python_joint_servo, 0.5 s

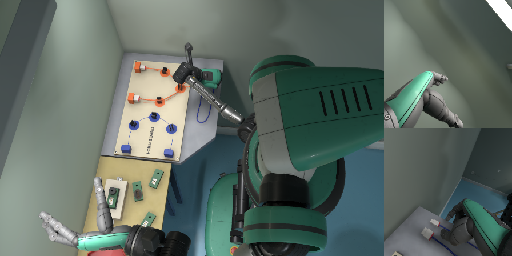R joints 7 -10 34 104 -55 -115 134, 237 -466 60, 2 -38 -92, -100 -6 1, 13, tips 15 27 125, 15 66 125, 6 44 74, -10 40 66, -21 39 60. L joints 57 36 3 129 42 -85 110, 461 217 702, 65 -76 2, -76 -65 0, 96, tips 15 12 123, 21 -106 124, 4 -106 125, -13 -107 122, -28 -104 102. Torso joints 375. Base. Camera 181 371 1440, 8 -40 -91, -99 -9 -4
right.servo_j([0.117, -0.179, 0.587, 1.806, -0.962, -2.008, 2.336])
right.gripper.move(0.013)
right.move_thumb(0.015, 0.027, 0.125)
right.move_index(0.015, 0.066, 0.125)
right.move_middle(0.006, 0.044, 0.074)
right.move_ring(-0.010, 0.040, 0.066)
right.move_little(-0.021, 0.039, 0.060)
left.servo_j([0.990, 0.630, 0.044, 2.247, 0.733, -1.478, 1.920])
left.gripper.move(0.096)
left.move_thumb(0.015, 0.012, 0.123)
left.move_index(0.021, -0.106, 0.124)
left.move_middle(0.004, -0.106, 0.125)
left.move_ring(-0.013, -0.107, 0.122)
left.move_little(-0.028, -0.104, 0.102)
torso.move(0.375)
base.move(0.000, 0.000, 0.000)

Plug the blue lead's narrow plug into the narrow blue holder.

right.servo_j([0.123, -0.181, 0.611, 1.802, -0.963, -2.012, 2.349])
right.move_middle(0.006, 0.043, 0.074)
left.servo_j([0.993, 0.630, 0.043, 2.246, 0.733, -1.480, 1.921])
